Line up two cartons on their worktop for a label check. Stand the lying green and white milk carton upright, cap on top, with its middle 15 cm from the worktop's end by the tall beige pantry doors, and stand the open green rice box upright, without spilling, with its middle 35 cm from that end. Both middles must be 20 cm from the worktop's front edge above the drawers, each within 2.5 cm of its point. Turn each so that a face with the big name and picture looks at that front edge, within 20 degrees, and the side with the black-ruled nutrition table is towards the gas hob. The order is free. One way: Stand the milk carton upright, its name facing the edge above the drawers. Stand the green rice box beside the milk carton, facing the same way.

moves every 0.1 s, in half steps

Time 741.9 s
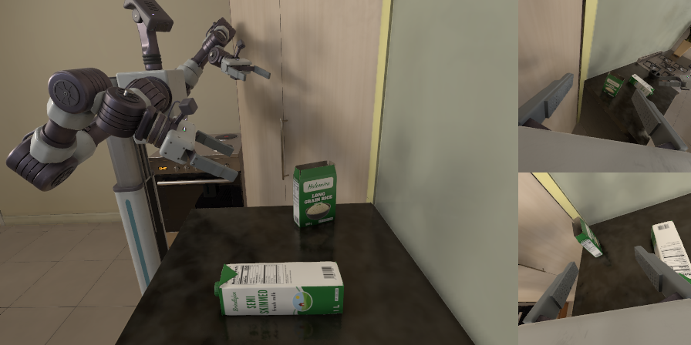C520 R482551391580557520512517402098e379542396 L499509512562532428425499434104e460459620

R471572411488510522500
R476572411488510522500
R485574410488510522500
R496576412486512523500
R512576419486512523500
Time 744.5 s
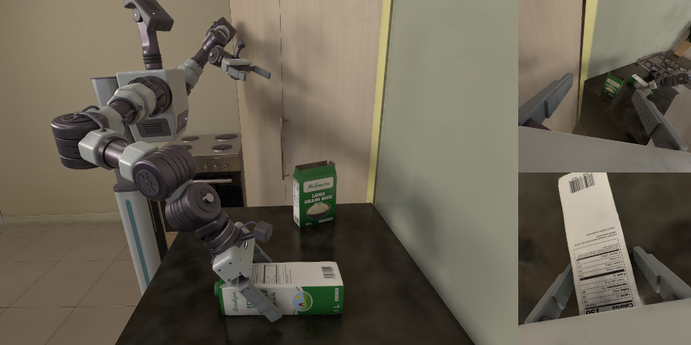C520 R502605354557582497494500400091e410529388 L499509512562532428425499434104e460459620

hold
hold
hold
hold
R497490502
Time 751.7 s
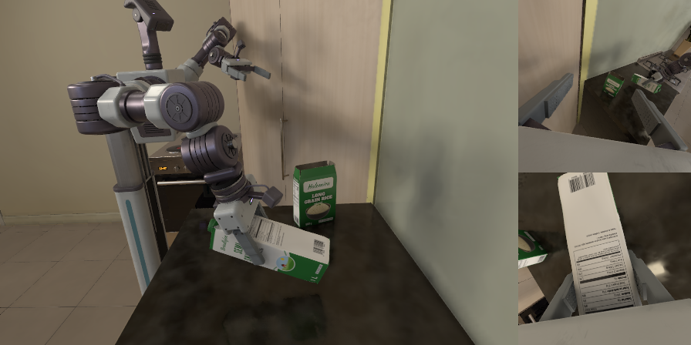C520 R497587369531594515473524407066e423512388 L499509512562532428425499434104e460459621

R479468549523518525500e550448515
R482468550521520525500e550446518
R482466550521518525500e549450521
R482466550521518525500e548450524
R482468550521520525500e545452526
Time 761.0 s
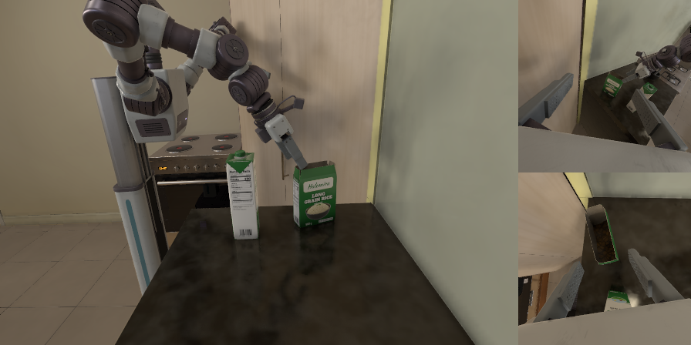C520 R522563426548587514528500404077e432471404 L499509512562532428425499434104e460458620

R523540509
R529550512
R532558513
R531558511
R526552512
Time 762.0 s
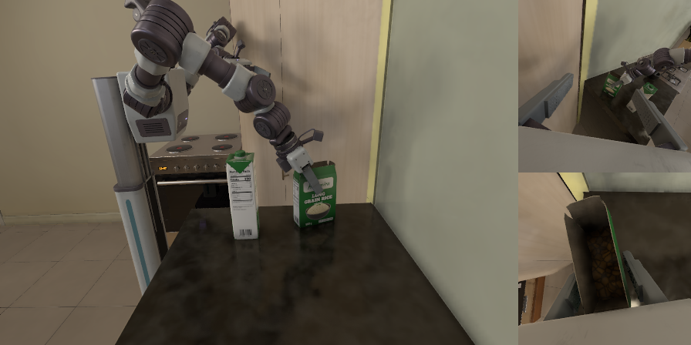C520 R534584429547587515529500404055e451481407 L499509512562532428425499434104e460458620

hold
hold
R498496504500500500496
R498492504
R498486504
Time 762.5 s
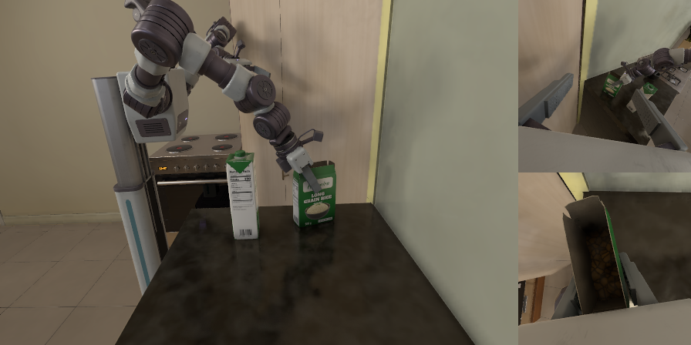C520 R534584429547587515529500404047e452481407 L499509512562532428425499434104e460458620

R498476504
R498466501
R497460502
R497458502
R497466502
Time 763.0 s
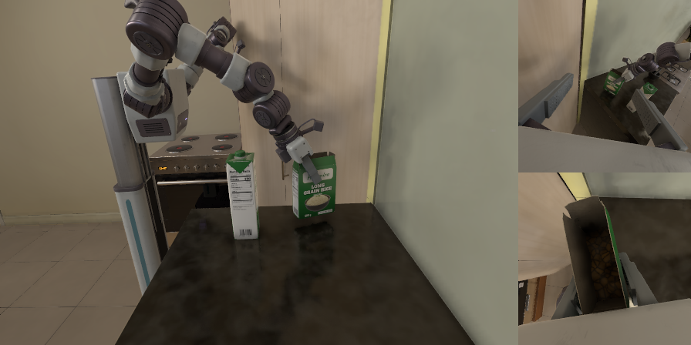C520 R534576429547587515529500404047e449478407 L499509512562532428425499434104e460458620

R497478502
R498488501
R498492501
hold
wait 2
R497494502501500497500
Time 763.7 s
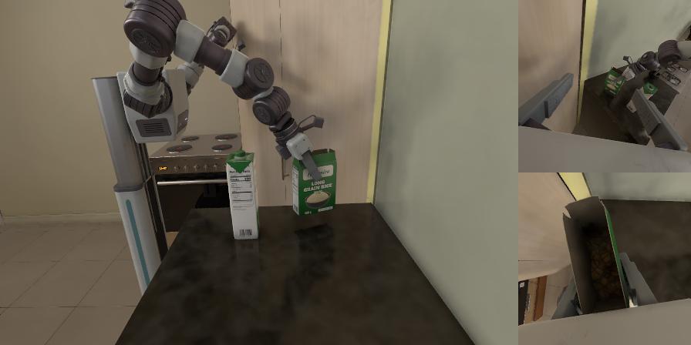C520 R534575429547587515529500404047e448476408 L499509512562532428425499434104e460458620

R494490499
R488484493499494498500
R478470481500486500500
R467458467500480500500
R455446453499474498500
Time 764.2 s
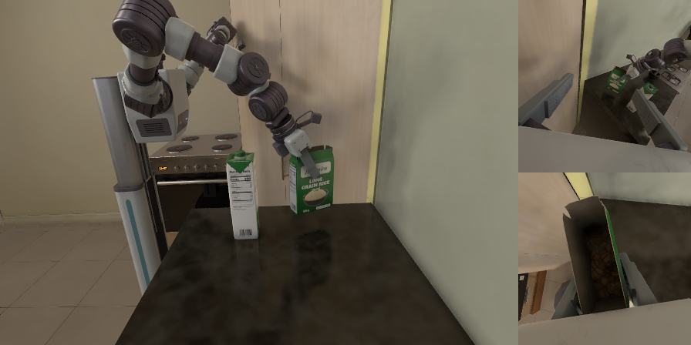C520 R531571425546587519537500407047e442476405 L499509512562532428425499434104e460458620

R443440441499466498500
R438438433501462497500
R436444430500462500500
R435450428500462500500
R432454425499462498500
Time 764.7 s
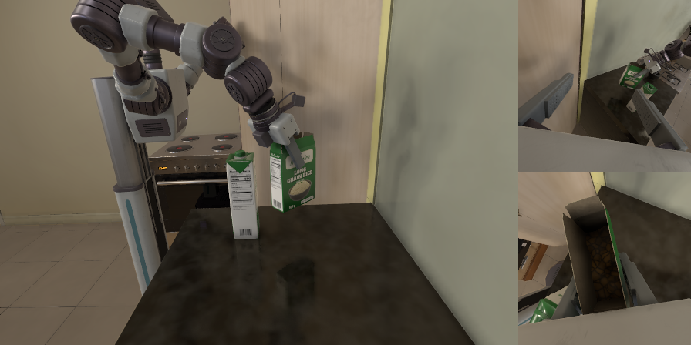C520 R516558408538587532564500423047e427473401 L499509512562532428424499434104e460459620

R429462422499462498500
R427470421499460498500
R426482419498460501500
R426494419498462501500
R430510421498462501500
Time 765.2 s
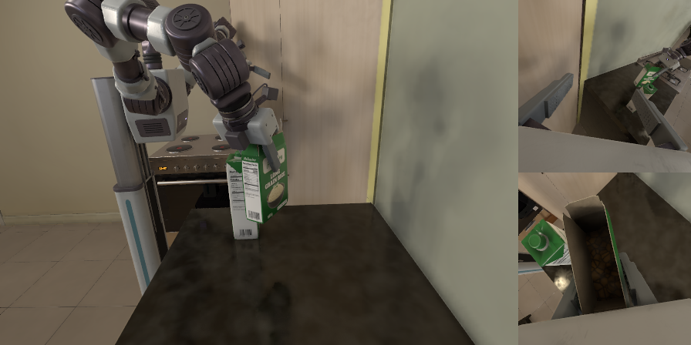C520 R499553388526586543586500449047e427471402 L499509512562532428425499434104e460459620

R432526425500460500500
R439548435500460500500
R445566445497462499500
R455580460498464501500
R469580475500468500500
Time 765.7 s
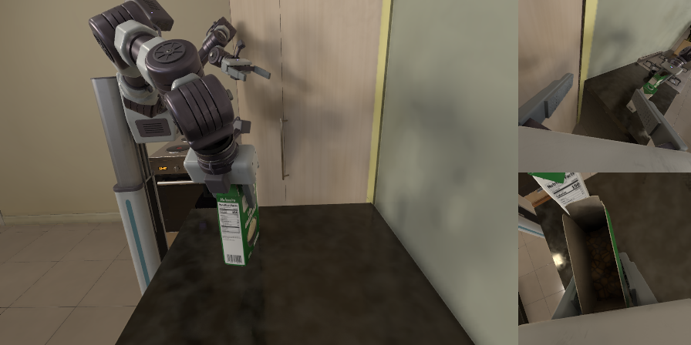C520 R485567372510587549598500481047e437484398 L499509512562532428425499434104e460459620

R480574487500474500500
R487562494499482498500
R491546501
R495530503500496500500
R495518503
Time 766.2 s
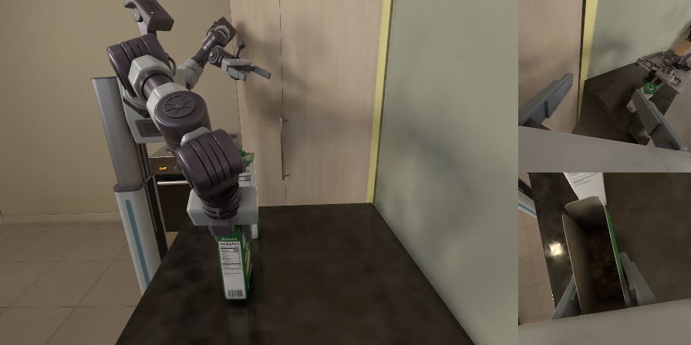C520 R482582369503587550600500495047e442496396 L499509512562532428425499434104e460459621

R495510503500500500500
R498504504
hold
hold
hold
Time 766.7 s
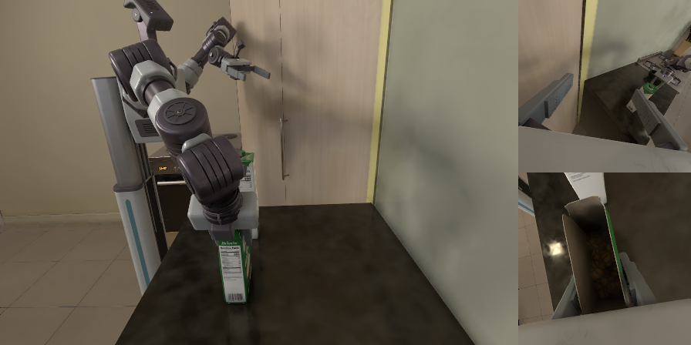C520 R482584369503587550600500495047e442498396 L499509512562532428425499434104e461459620

R498502504500500500514
hold
hold
hold
hold
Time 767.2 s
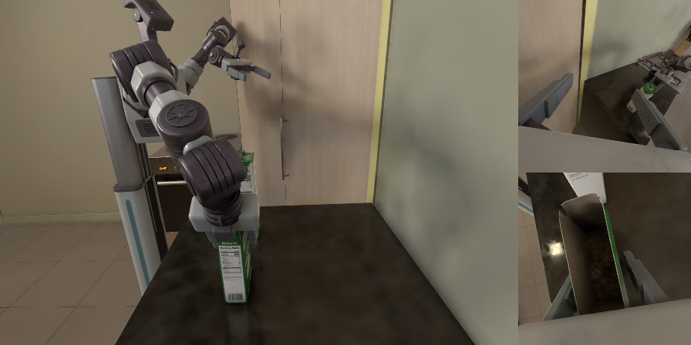C520 R483585369503587550600500495061e442498396 L499509512562532428425499434104e460459620

hold
R497492502500500500516
R496484498498500501500
R496470491496500500500
R496452486491500501500
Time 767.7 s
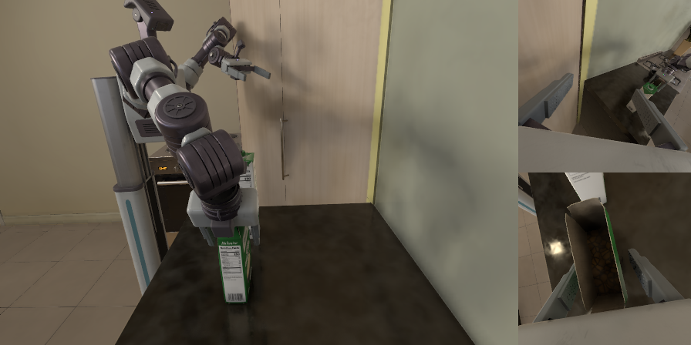C520 R482581367502588548600500495077e442497396 L499509512562532428425499434104e460459620

R496436479488500500500
R495424474486500500500
R493418471486500500500
R493416471486500500500
R496420472487500501500
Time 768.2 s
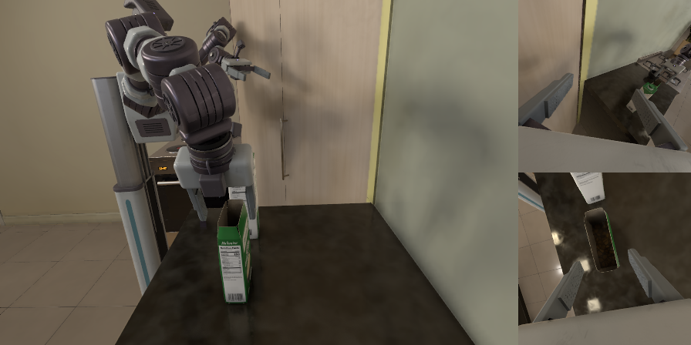C520 R482562360503593537600499495077e441486399 L499509512562532428425499434104e460459620

R496428476487500501500
R495444482489500502500
R495460489493500500500
R496476493
hold
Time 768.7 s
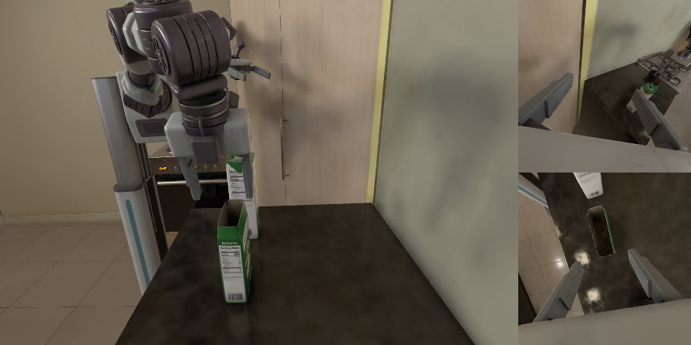C520 R482551356502595531600499495077e442481402 L499509512562532428425499434104e460459620

hold
hold
hold
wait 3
R496496505
hold
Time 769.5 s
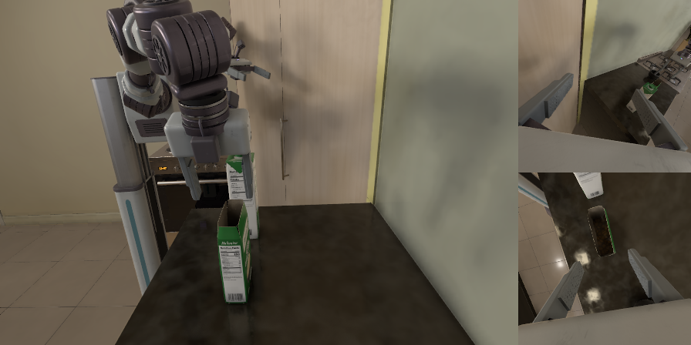C520 R482551356502595531600500495077e442481402 L499509512562532428425499434104e460459620

hold
R498498504
hold
hold
hold
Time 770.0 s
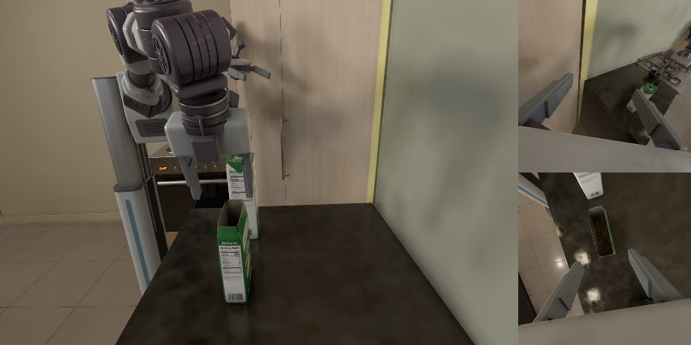C520 R482551356502595531600500495077e442481402 L499509512562532428425499434104e460459620

hold
hold
hold
hold
hold
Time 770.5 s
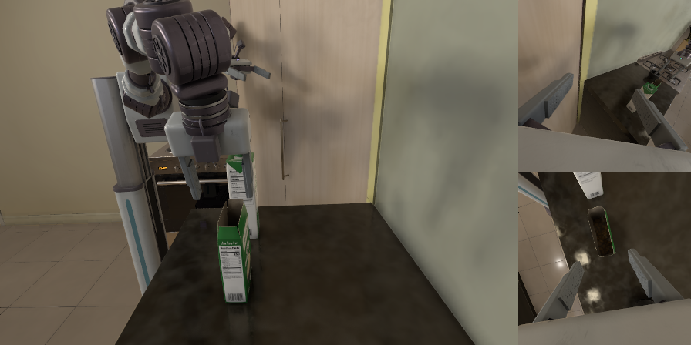C520 R482551356502595531600500495077e442481402 L499509512562532428425499434104e460459620

done
